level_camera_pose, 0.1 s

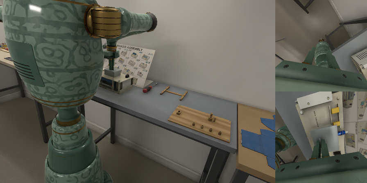R -157 328 1073, 0 100 0, 56 0 83, 5. L -547 309 1149, 0 100 0, 99 0 12, 38. Base. Camera 1332, 3 42 91, 100 -7 0
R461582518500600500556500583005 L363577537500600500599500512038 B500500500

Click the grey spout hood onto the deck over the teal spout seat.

R461583518500600500556500583000
